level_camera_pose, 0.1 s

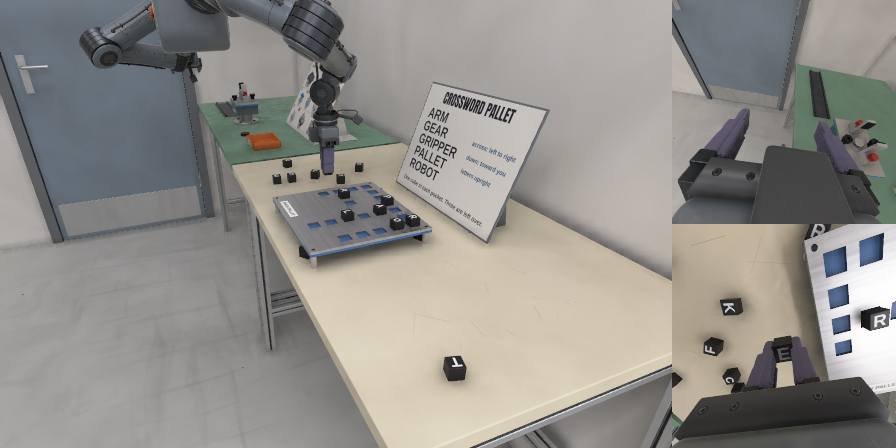R -31 401 1170, 0 100 0, 26 0 -96, 24. L -640 216 1926, -33 42 84, 93 1 36, 94. Base. Camera 1324, -1 45 89, 100 2 0
R492600542500600500526500404024 L340554731467542584593501536094 B500500500

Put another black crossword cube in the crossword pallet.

R501601533500600500531500405015 L340554732467542584593501536094
